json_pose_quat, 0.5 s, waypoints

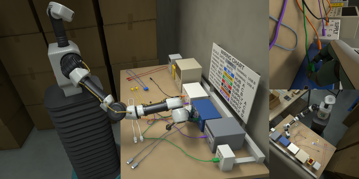R 604 -472 886, 70 -15 -70, 23 97 2, 4, tips 16 33 124, 17 59 126, 7 45 62, -10 43 55, -22 42 50. Base. Camera 54 -1156 1658, 24 81 -53, 93 -35 -10
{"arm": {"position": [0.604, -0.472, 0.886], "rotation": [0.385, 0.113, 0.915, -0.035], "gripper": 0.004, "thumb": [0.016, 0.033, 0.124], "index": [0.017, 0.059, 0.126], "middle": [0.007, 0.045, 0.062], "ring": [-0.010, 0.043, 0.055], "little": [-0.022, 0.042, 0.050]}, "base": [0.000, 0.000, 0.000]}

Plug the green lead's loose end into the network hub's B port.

{"arm": {"position": [0.602, -0.472, 0.886], "rotation": [0.386, 0.113, 0.915, -0.035], "gripper": 0.000, "thumb": [0.021, 0.065, 0.109], "index": [0.022, 0.026, 0.109], "middle": [0.007, 0.045, 0.063], "little": [-0.022, 0.041, 0.051]}}
